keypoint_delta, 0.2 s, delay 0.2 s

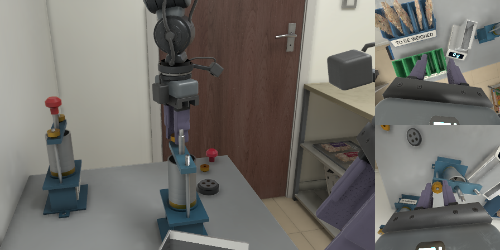R -24 284 702, 0 100 0, 53 0 -85, 27. L 141 211 280, -44 89 10, 22 0 98, 50. Camera 496, 0 35 94, 100 1 0

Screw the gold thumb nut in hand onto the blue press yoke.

R500501499464499473535499528 L500500500
